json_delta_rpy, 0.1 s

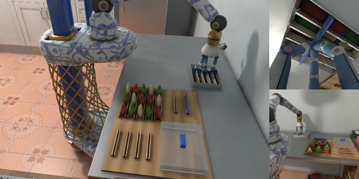R 616 -22 49, -3 1 -100, 2 -100 -1, 0, tips 0 -9 146, 5 4 145, -6 4 146. Base. Camera 354 -1044 629, -10 80 -60, 99 13 2

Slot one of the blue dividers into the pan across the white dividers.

{"arm": {"position": {"x": 0.0, "y": 0.0, "z": 0.3}, "grip": 0.16, "thumb": {"thumb_x": 0.0, "thumb_y": -3.0, "thumb_z": 2.5}, "index": {"index_x": 2.9, "index_y": 1.6, "index_z": 2.9}, "middle": {"middle_x": -2.5, "middle_y": 1.9, "middle_z": 3.2}}}
